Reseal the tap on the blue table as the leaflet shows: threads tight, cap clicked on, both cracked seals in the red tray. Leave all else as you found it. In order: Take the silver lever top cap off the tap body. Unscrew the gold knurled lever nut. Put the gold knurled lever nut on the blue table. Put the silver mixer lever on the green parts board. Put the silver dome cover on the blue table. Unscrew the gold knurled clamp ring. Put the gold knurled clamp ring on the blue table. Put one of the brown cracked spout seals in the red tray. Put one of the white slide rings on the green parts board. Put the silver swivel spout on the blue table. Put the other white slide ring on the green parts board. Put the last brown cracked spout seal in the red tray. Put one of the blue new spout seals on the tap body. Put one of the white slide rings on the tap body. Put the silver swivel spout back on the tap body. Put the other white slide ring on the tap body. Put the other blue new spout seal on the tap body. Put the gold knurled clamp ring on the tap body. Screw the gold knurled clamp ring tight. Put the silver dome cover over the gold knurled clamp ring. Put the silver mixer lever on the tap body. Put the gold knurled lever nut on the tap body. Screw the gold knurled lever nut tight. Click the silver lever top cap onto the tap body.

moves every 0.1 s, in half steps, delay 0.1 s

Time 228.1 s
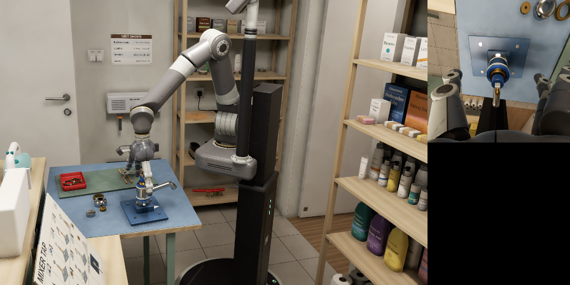C520 R434675623500600500459500591152t500408676i530624658m500590678r470625657e501542658

R501420502
R497412504502496499500t500505500m500496500
R475426512502480499500t500513500m500488500
R449450524502460499500
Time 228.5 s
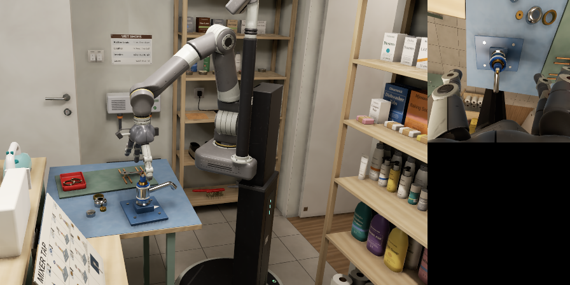C520 R433657624500600500456500590152t500410676i530624658m500588679r470625657e506538668

R428478531502444499500t500511499m500490499
R416498538503436501500t500508500m500489500e460516474
R415510541501432502500t500507500m500489500e453520474
R417518540501428502500t500506500m500488500
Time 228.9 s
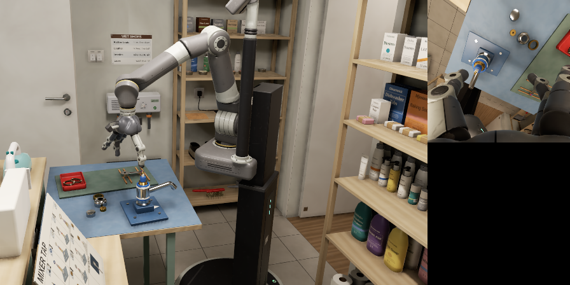C520 R417653631500600501421499562126t500423676i530624658m500573678r470625657e500539666

R417528540501428502500t500506500m500489500
R417548540499432503500t500507500m500489500
R422570537499436503500t500508500m500488500
R435588532499444503500t500509500m500488500
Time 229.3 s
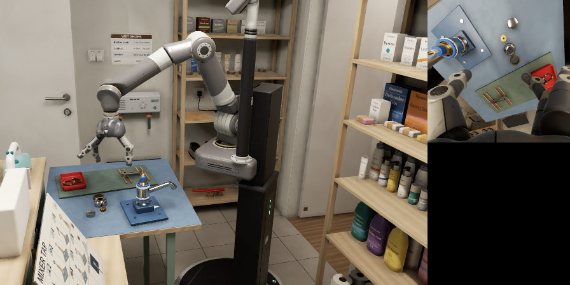C520 R398661640499600501401499511106t500430676i530624658m500559678r470625657e486545662

R446596526497450504500t500509500m500488499
R451598523498452505500t500509500m500488493
R455592523498456505500t500509499m500488487
R468572516497466504500t500509500m500491488
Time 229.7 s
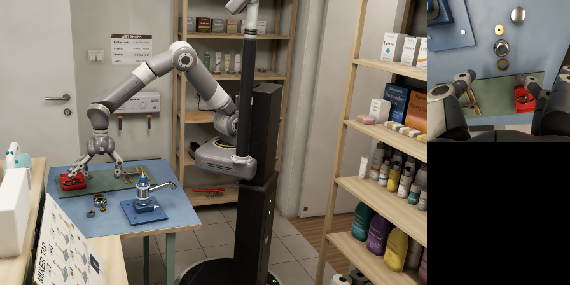C520 R386683646498600500404498472080t500440676i530624658m500543674r470625657e469555661

R480546509499478503500t500509500
R491520505499490503500t500510497m500498495
Rt500511491
Rt500512487
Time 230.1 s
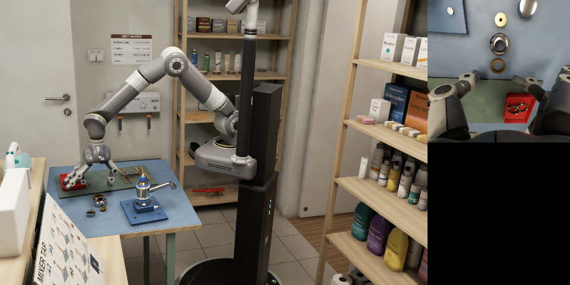C520 R382691648497600499409497458062t500450675i530624658m500536663r470625657e460561663

Rt500510490m500499500
Rt500504500i500498501m500495498r500497502
Rt500497503i500501499m500500499r500499500
R500522500t500500499r500501499e491512489
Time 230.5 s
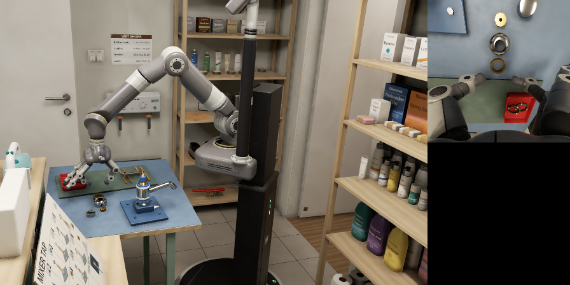C520 R382691648497600498409497459049t500461666i530621660m500533661r470623659e460561663

R499554498t500501494
R499568498t500503493i500504496
R500564500
R501542502
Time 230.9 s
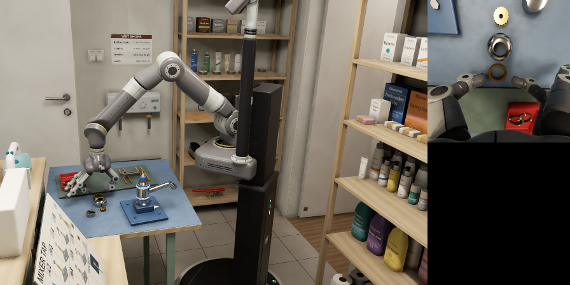C520 R382703647497600499409497459050t500462661i530622659m500535661r470625656e456566660

R502516499i500504496
hold
Rt500500499i500503497m500498499
Rt500504499m500495499
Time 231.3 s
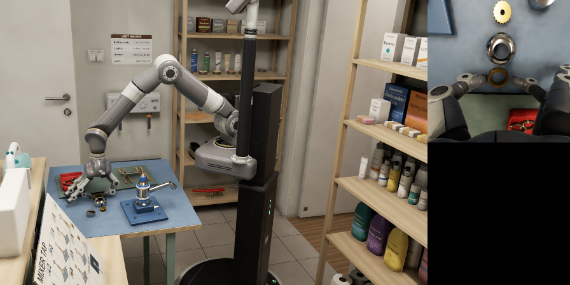C520 R382706647497600499409497459049t500463659i530622660m500535661r470625656e454569660

Rt500505499
Rm500495499
Rm500495500
Rt500505500m500495500
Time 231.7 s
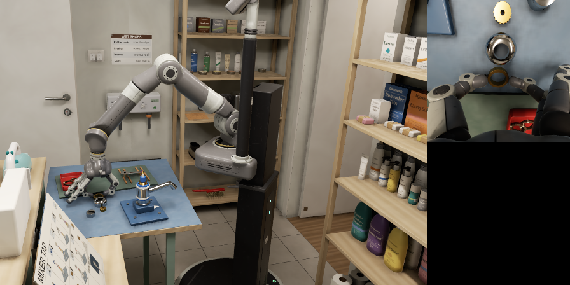C520 R382706647497600498409497459040t500467658i530621661m500530660r470625656e454569660

Rt500506500m500495500
Rm500495500
Rt500500499m500498499r500499501
Rt500501498i500502499m500494497r500496504
Rt500502498i500496503m500493497r500493506
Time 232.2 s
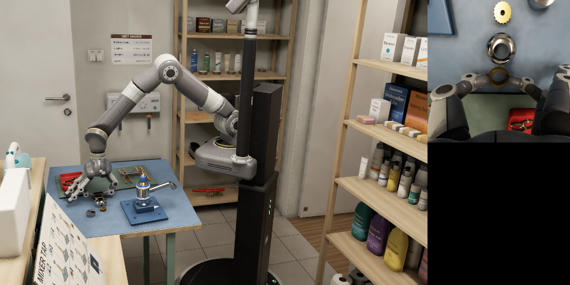C520 R382706647497600498409496459035t500469659i530621661m500528661r470625657e454569660

Rt500503498i500493506r500493506
R501500502t500504498i500492506r500492506
Ri500492506r500492506
Ri500492505r500492506
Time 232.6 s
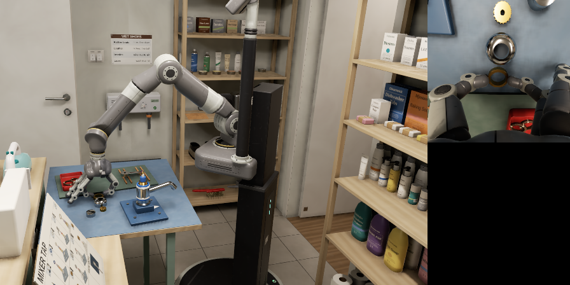C520 R382706647497600498409497459035t500469658i530615665m500527660r470618663e454569660

Ri500492505r500492505
R500490500i500492505r500492505
R500478500i500492504m500493497r500493505
R500468500i500494503r500492504
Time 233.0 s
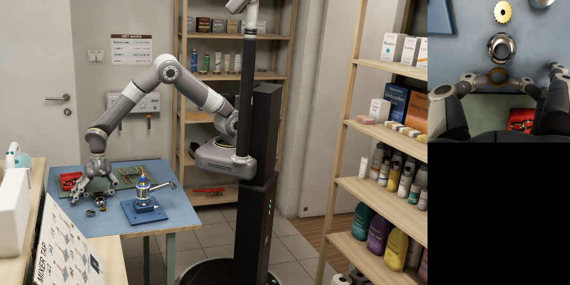C520 R382706647497600498409497459035t500469658i530606671m500527660r470607670e454568660

R500464500i500495502r500495503
R510450494500484500500i500495502r500500499
R524432489500460500500i500495502r500498501
R535414485500444500500
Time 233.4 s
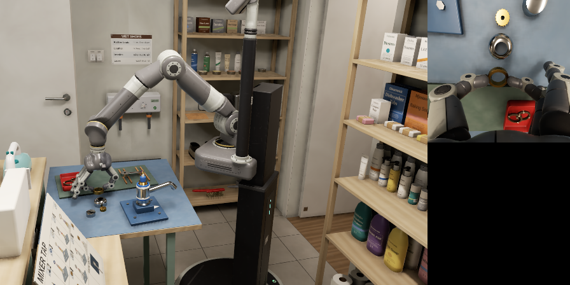C520 R382697647497600498411496454035t500469658i530598675m500527660r470601674e459563662

R539404483502438499500r500495502
R540402482502434499500
R542402481501432497500
R550406479501428497500r500497501e558460525
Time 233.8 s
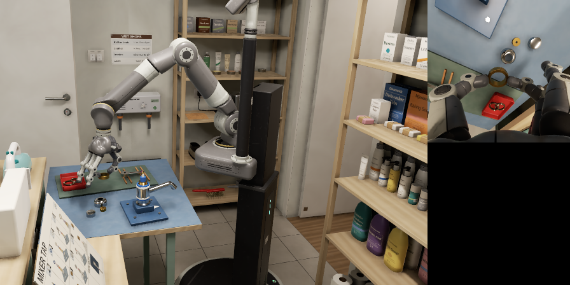C520 R391677643497600497442496419035t500469658i530595676m500527660r470597675e470551669

R559414474501422497500
R563434469501414497500
R559458471502410499500
R559478471501408497500
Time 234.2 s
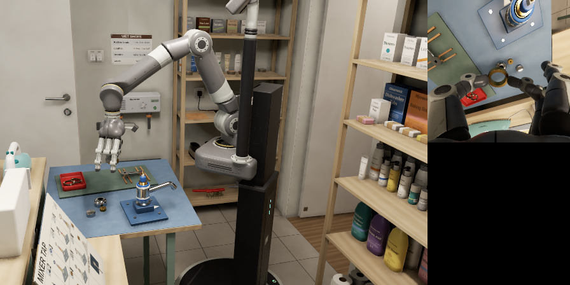C520 R403658637499600496499496400035t500469658i530595676m500527660r470595676e483543676

R563488469501408497500
R565494468499408498500
R569500468499408498500
R569502468500410500500
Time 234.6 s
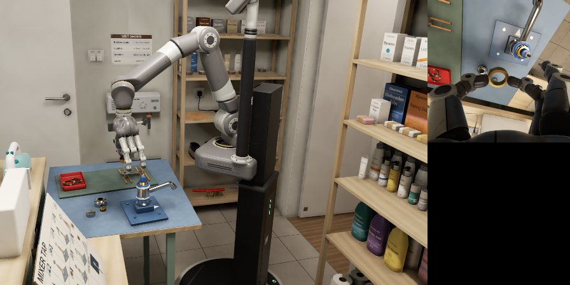C520 R417655631502600497566496425035t500469658i530595676m500527660r470594676e490539679

R565502468500412500500
R554502474502428499500
R538500481501450497500
R522500490499472498500
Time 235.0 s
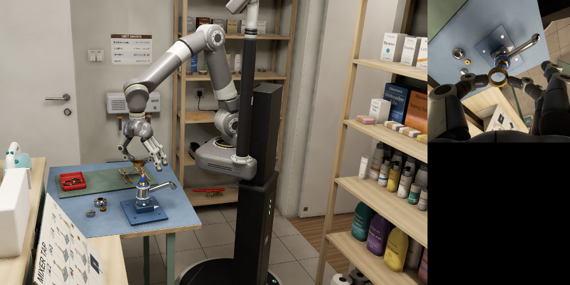C520 R432655624503600500598497480035t500469658i530595676m500527660r470594676e495538680

R508500498500490500500
hold
hold
R498506501499502498500
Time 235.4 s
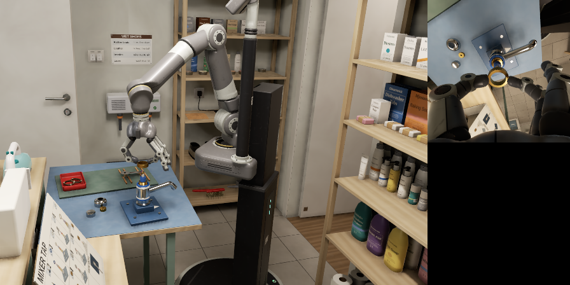C520 R434655623503600500600497494035t500469658i530595676m500527660r470594676e496537680

R499514503
R499530503
R500544500e485506486
R502550499
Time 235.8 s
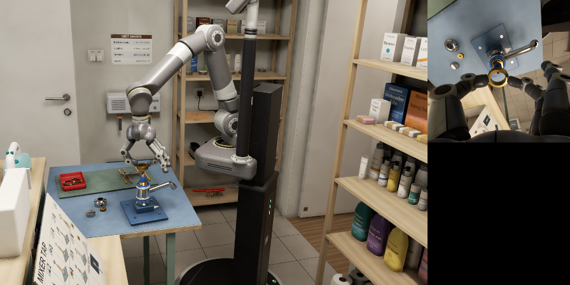C520 R434659623504600500600496493035t500469658i530595676m500527660r470594676e494538679

R502552499
R501548502
R501540502
R500522500
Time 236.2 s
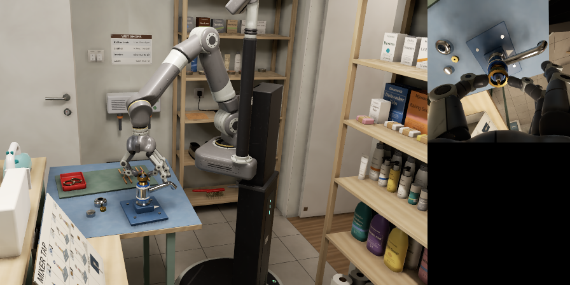C520 R434671623504600500600496493035t500469658i530595676m500527660r470594676e489540675

R500506500
hold
hold
R499500498500544500500
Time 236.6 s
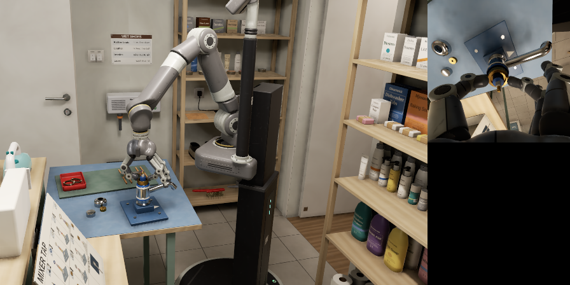C520 R434673623504600500600496493035t500469658i530595676m500527660r470594676e487541675

R499500498500586500500
R499500498500598500500
R499500498500598500500
R498500501500596500500
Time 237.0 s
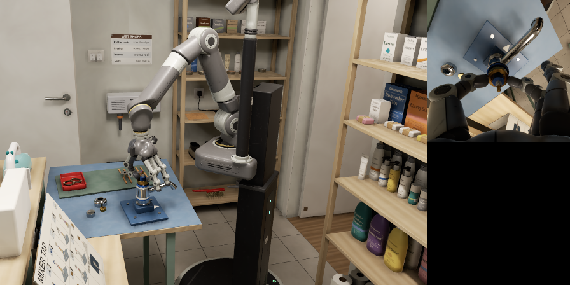C520 R434673622503600498583496444035t500469658i530595676m500527660r470594676e489541674

R499500503500596500500
R500500500500596500500
R500500500502596499500e516498484
R500500500502596499500
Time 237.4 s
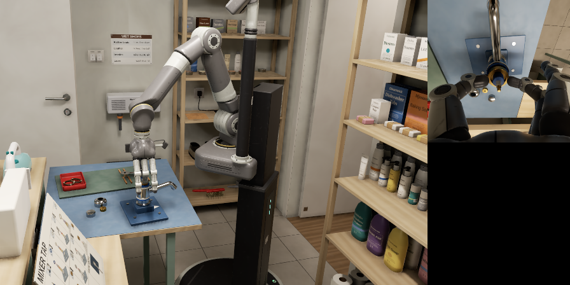C520 R434674622501600496521496402034t500469658i530595676m500526660r470594676e492540672

R500500500500594500500
R501500502500592500500
R501500502500594500500
R501500502500596500500
